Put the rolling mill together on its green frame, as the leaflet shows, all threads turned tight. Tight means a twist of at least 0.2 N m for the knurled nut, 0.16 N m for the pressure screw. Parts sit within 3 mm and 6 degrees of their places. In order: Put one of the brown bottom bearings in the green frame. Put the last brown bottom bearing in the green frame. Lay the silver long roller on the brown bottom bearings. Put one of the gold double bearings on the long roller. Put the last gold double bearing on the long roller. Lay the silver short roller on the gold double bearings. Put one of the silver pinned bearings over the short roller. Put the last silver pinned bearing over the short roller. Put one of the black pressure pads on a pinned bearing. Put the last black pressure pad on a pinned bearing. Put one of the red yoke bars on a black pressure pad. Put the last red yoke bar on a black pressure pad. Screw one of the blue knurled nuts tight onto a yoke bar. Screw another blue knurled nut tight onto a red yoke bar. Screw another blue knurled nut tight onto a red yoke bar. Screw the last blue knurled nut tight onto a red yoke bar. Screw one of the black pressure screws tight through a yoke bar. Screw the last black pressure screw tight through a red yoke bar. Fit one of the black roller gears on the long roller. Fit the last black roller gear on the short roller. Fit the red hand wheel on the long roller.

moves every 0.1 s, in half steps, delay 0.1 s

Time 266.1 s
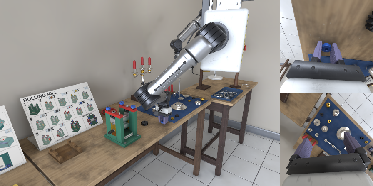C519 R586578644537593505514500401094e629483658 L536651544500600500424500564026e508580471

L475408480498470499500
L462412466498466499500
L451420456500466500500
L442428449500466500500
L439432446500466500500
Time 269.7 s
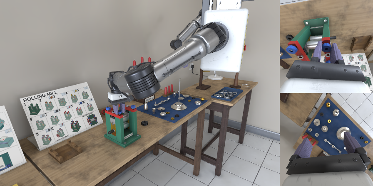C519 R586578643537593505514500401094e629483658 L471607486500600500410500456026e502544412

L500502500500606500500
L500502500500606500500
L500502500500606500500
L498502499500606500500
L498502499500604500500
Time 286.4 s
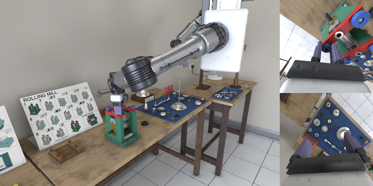C519 R586578644537593505514500401094e629483658 L471608486500600500528500596026e500538412

L500500500500608500500
L500500500500600500500e495488503
L500500500500564500500
hold
hold
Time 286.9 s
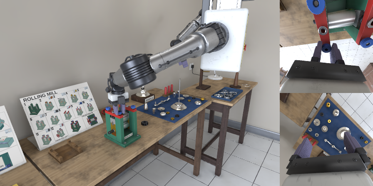C519 R586578644537593505514500401094e629482658 L471608486500600500588500547026e499536413

hold
L500500500500500500510
L500500500500500500508
hold
hold
L500500500500476500500
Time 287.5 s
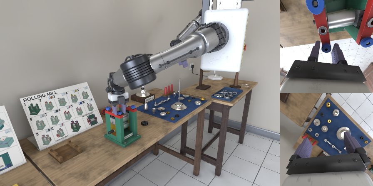C519 R586578644537593505514500401094e629482658 L471608486500600500588500547036e499536413

L500500500500432500500
L500500500500402500500
L500500500500392500500
L500500500500392500500
L500500500500392500500e499502502
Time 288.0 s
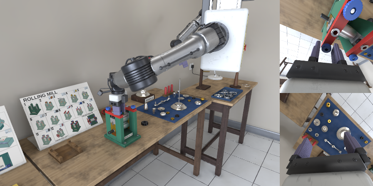C519 R586578644537593505514500401094e629482658 L471608485500600500533500594034e500538413

L500500500500392500500
L500500500500392500500
L500500500500392500500
L500500500500392500500
L500500500500390500500
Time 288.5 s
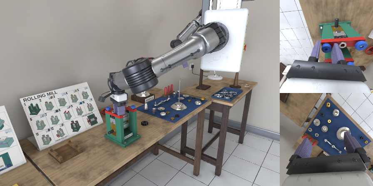C519 R586578644537593505514500401094e629482658 L471608486500600500436500577034e501540412

L500500500500392500500
L500500500500392500500
L500500500500392500500
L500500500500392500500e502506501
L500500500500392500500
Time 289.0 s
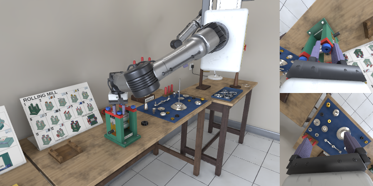C519 R586578644537593505514500401094e629482658 L471608485500600500401500485034e502543412

L500500500500390500500
L500502500500390500500
L500500500500392500500
L500500500500392500500e502506501
L500500500500392500500
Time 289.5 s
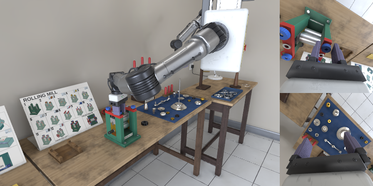C519 R586578644537593505514500401094e629483658 L471608485500600500462500408034e503546412

L500500500500392500500
L502500501500392500500
L499500502500392500500
L500500500502390501500
L500500500500392500500e504506499
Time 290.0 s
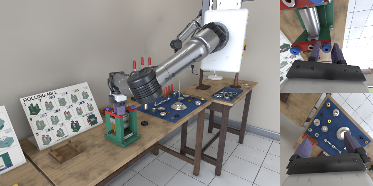C519 R586578644537593505514500401094e629483658 L471608486500600500551500414034e504549412

L501500498500392500500
L500500500499392502500
L500500500500416500500
L499500502500460500500
hold
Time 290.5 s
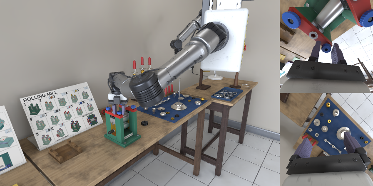C519 R586578644537593505514500401094e629482658 L471608486500600500600500495034e506552412

L500500500
L500500500500500500466
L500500500
hold
hold
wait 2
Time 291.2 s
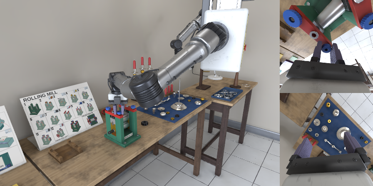C519 R586578644537593505514500401094e629482658 L471608486500600500600500497027e506552412

L500500500500526500500
L500500500500570500500
L500500500500598500500
L500500500500608500500
L500500500500608500500e492484500
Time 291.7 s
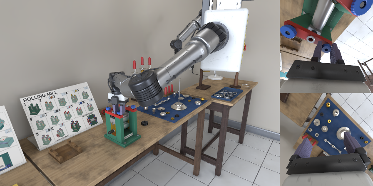C519 R586578644537593505514500401094e629482658 L471608486500600500589500454026e506551412

L500500500500608500500
L500500500500608500500
L500500500500608500500
L500500500500610500500
L500500500500610500500e491484502
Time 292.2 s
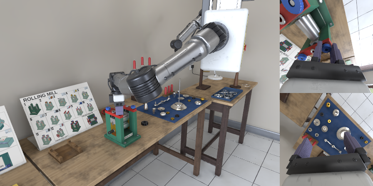C519 R586578643537593505514500401094e629482658 L471608486500600500507500400026e504547412

L500500500500608500500
L500500500500608500500
L500500500500608500500
L500500500500608500500
L499500502500610500500
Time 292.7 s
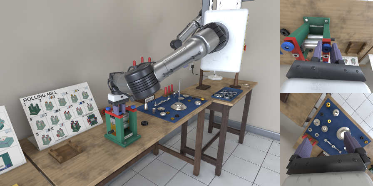C519 R586578643537593505514500401094e629483658 L471608485500600500418500443026e503544412

L499500502500608500500
L499500502500608500500e493486502
L500500500500608500500
L500500500499608502500
L500500500499608502500
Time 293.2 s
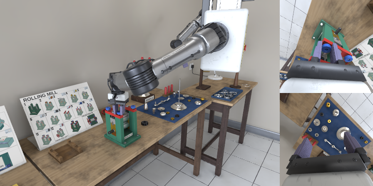C519 R586578643537593505514500401094e629483658 L471608485500600500405500532026e501541412

L500500500500610500500
L500500500500610500500
L500500500500608500500
L500500500500608500500e493484504
L500500500500608500500
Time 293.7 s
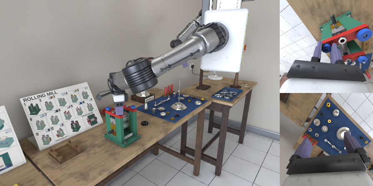C519 R586578644537593505514500401094e629483658 L471608486500600500488500599026e500540412

L500500500500608500500
L500500500500610500500
L500500500500608500500
L500500500500584500500
L500500500500540500500
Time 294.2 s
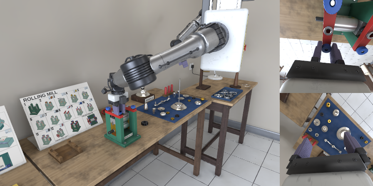C519 R586578644537593505514500401094e629483658 L471608486500600500579500561026e499537413

hold
hold
L500500500500500500510
L500500500500500500508
hold
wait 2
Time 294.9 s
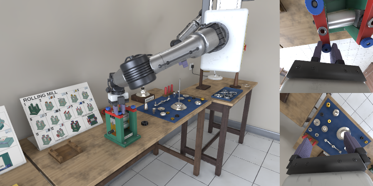C519 R586578644537593505514500401094e629482658 L471608486500600500589500546030e499537413

hold
L500500500500492500500
L500500500500454500500
L500500500500414500500
L500500500500396500500
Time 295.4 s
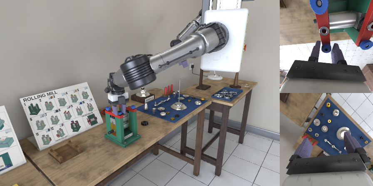C519 R586578644537593505514500401094e629482658 L471608486500600500581500559034e499537413

L500500500500392500500
L500500500500392500500e500500500
L500500500500392500500
L500498500500392500500
L501500498500392500500
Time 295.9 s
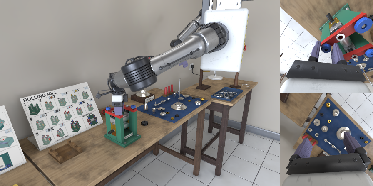C519 R586578644537593505514500401094e629482658 L471608486500600500493500600034e500538413

L500500500500392500500
L500500500500392500500
L500500500500390500500
L500500500500392500500
L500502500500392500500
